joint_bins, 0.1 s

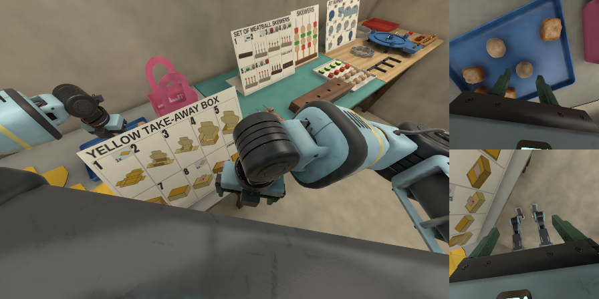R joints 99 15 -78 129 84 -105 112, 291 -21 159, 0 0 -100, 0 -100 0, 110. L joints 78 76 -65 103 74 -75 40, 471 471 64, 16 3 -99, 23 -97 1, 52. Torso joints 432. Base. Camera 170 11 531, 55 9 -83, 16 -99 0

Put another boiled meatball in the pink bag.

128 128 128 128 128 128 128 255 124 127 127 126 126 133 128 120 128 128 128 128
